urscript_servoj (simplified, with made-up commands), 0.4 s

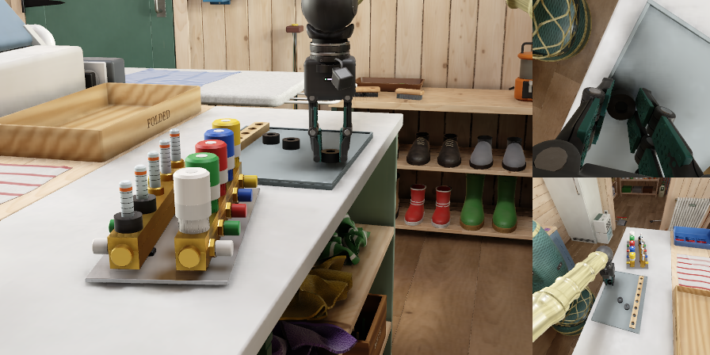R joints 124 38 63 126 -71 -71 -14, 560 -73 39, -1 0 -100, 100 4 -1, 29. Torso joints 502. Camera 471 1144 350, 15 -95 -28, -99 -15 -2
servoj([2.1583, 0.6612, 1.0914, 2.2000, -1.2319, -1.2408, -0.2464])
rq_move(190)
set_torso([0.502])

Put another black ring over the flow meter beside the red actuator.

servoj([2.1882, 0.5816, 1.1675, 2.0797, -1.1235, -1.3098, -0.2840])
rq_move(253)
